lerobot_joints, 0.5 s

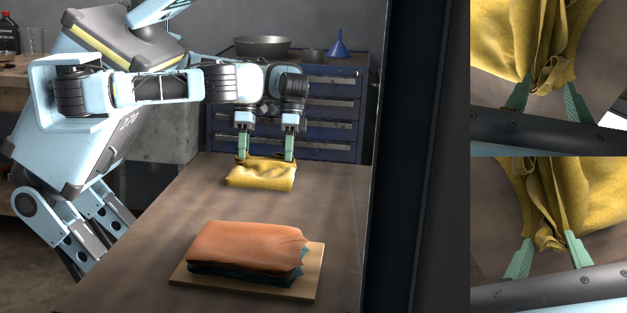R joints 127 -13 -101 84 96 -98 90, 402 86 39, 4 -33 -94, 8 -94 33, 48. L joints 108 36 -78 99 87 -78 -113, 534 98 39, 3 -33 -94, -9 94 -33, 48. Torso joints 339. Base. Camera 774 -1454 575, -24 92 -32, 97 25 1
{"right_j1.pos": 126.8, "right_j2.pos": -12.9, "right_j3.pos": -101.1, "right_j4.pos": 83.7, "right_j5.pos": 95.8, "right_j6.pos": -97.8, "right_j7.pos": 90.5, "right_grip.pos": 44, "left_j1.pos": 108.2, "left_j2.pos": 35.7, "left_j3.pos": -77.8, "left_j4.pos": 99.2, "left_j5.pos": 87.3, "left_j6.pos": -78.2, "left_j7.pos": -113.1, "left_grip.pos": 43, "t1.pos": 339.0, "forward.pos": 0.0, "left.pos": 0.0, "turn_left.pos": 0.0}

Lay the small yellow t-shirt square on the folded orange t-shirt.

{"right_j1.pos": 126.1, "right_j2.pos": -12.2, "right_j3.pos": -99.9, "right_j4.pos": 84.4, "right_j5.pos": 95.2, "right_j6.pos": -95.8, "right_j7.pos": 90.7, "right_grip.pos": 51, "left_j1.pos": 109.2, "left_j2.pos": 35.3, "left_j3.pos": -78.7, "left_j4.pos": 98.8, "left_j5.pos": 86.8, "left_j6.pos": -80.7, "left_j7.pos": -112.7, "left_grip.pos": 51, "t1.pos": 339.0, "forward.pos": 0.1, "left.pos": -0.1, "turn_left.pos": 0.0}
